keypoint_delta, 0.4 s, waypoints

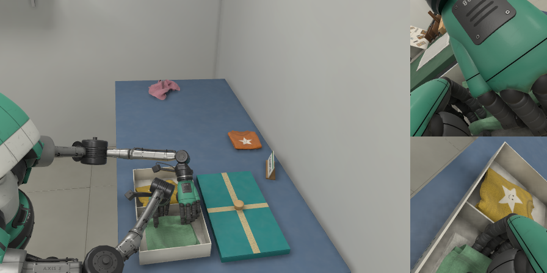R -115 953 958, 3 99 -15, -21 16 96, 26, tips 15 26 124, 21 67 125, 4 67 125, -13 68 122, -28 69 110. L -16 954 977, 3 99 -15, -22 16 96, 16, tips 15 -33 124, 21 -65 125, 4 -64 125, -12 -61 121, -28 -63 109. Base. Camera 990, 4 52 85, 100 -7 0

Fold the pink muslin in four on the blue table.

R498478504500500502502500493t500500500i500500500m500501500r500500500l500500500 L500478504497502507501498488t500507500i500497500m500497500r500493500l500493500 B500500500
